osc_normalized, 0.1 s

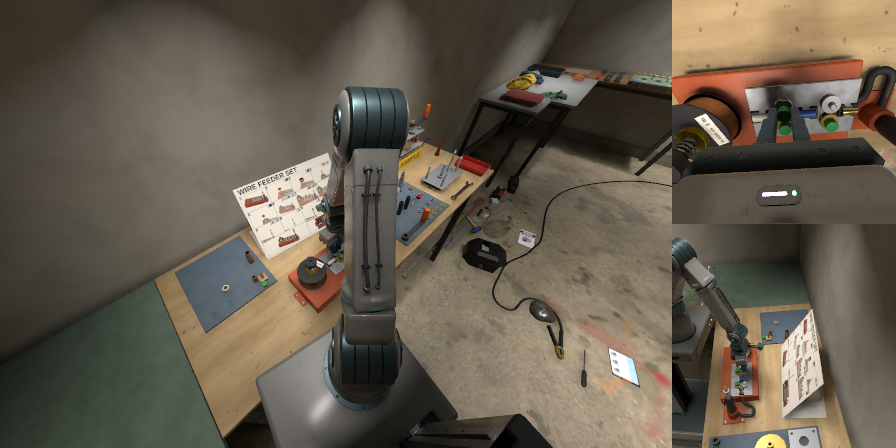R 413 -160 94, 0 0 -100, 19 -98 0, 19. Base. Camera -9 107 765, 57 -36 -73, -54 -84 0

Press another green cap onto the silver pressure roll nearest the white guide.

[0.001, -0.001, -0.017, 0.000, 0.000, 0.000, 0.87, 0.000, 0.000, 0.000]
